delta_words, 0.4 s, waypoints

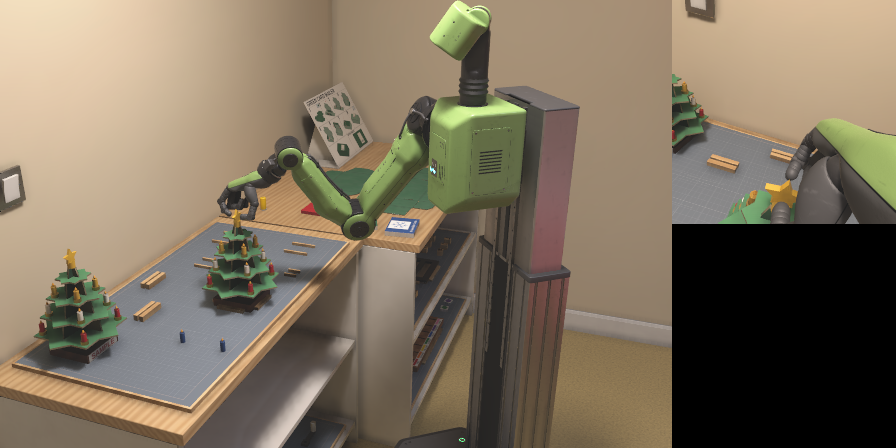R -264 707 1752, -22 94 -28, -88 -7 46, 15, tips 17 26 106, 17 67 107, 7 44 69, -10 40 63. Base. Camera 949, 0 38 92, 100 1 0

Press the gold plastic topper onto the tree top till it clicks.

R right 2 up 22 away 3 tipaway 1 cw 1 close 1t500501500i500500500m500499505r500500502 B500500500
